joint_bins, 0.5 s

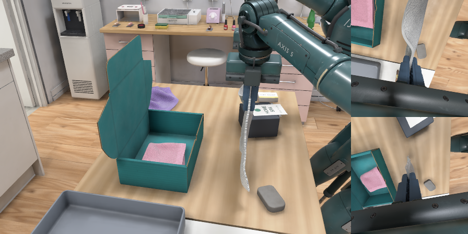R joints 117 1 -95 91 -64 85 -2, 358 86 1067, 1 0 -100, -100 0 -1, 3. L joints 103 72 -81 120 109 -100 -37, 359 278 1065, 1 -13 -99, -100 0 -1, 3. Torso joints 380. Base. Camera 371 948 1411, 21 -84 -50, -97 -22 -3

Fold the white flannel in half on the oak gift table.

128 128 128 128 128 128 128 8 128 128 128 128 128 128 128 6 128 128 128 128
